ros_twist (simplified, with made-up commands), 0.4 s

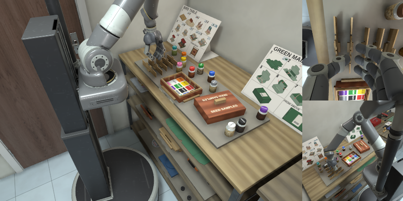R 414 374 962, 10 2 -100, 97 22 10, 9, tips 0 -17 176, 30 15 178, 0 15 178, -30 15 178. Base. Camera 81 -791 1633, 19 73 -65, 96 -27 -3

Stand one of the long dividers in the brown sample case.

twist: {linear: {x: 0.000, y: 0.000, z: -0.023}, angular: {x: 0.00, y: 0.00, z: 0.00}}
gripper: {position: 0.009}
thumb: {thumb_x: 0.000, thumb_y: 0.000, thumb_z: 0.000}
index: {index_x: 0.000, index_y: 0.000, index_z: 0.000}
middle: {middle_x: 0.000, middle_y: 0.000, middle_z: 0.000}
ring: {ring_x: 0.000, ring_y: 0.000, ring_z: 0.000}
cmd_vel: {linear: {x: 0.000, y: 0.000}, angular: {z: 0.000}}
